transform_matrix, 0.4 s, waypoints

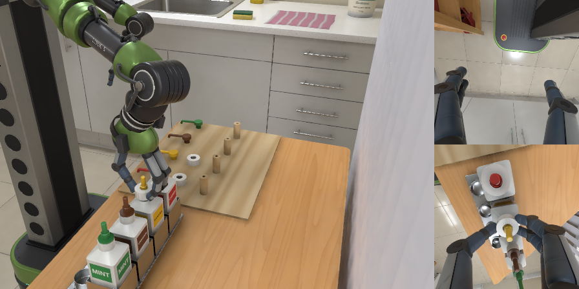R 533 -441 913, 7 -2 -100, 99 -11 7, 28, tips 0 -23 145, 12 22 146, -12 22 146. L 122 222 820, 0 0 -100, -100 0 0, 126, tips 0 75 145, 12 -74 147, -12 -74 147. Base. Camera 871 -1015 1394, -27 82 -50, 95 31 1
right matrix: 0.109 0.991 0.073 0.533 0.994 -0.108 -0.016 -0.441 -0.008 0.074 -0.997 0.913; gripper: 0.028; thumb: 0.000 -0.023 0.145; index: 0.012 0.022 0.146; middle: -0.012 0.022 0.146
left matrix: 0.000 -1.000 -0.002 0.122 -1.000 0.000 0.000 0.222 0.000 0.002 -1.000 0.820; gripper: 0.126; thumb: 0.000 0.075 0.145; index: 0.012 -0.074 0.147; middle: -0.012 -0.074 0.147
base: 0.000 0.000 0.000

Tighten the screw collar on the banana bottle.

right matrix: 0.885 0.465 0.033 0.533 0.466 -0.883 -0.061 -0.441 0.001 0.070 -0.998 0.913; gripper: 0.013; thumb: 0.000 -0.010 0.140; index: 0.012 0.011 0.143; middle: -0.012 0.011 0.143
left matrix: 0.000 -1.000 -0.002 0.122 -1.000 0.000 0.000 0.221 0.000 0.002 -1.000 0.820
base: -0.001 0.000 0.000
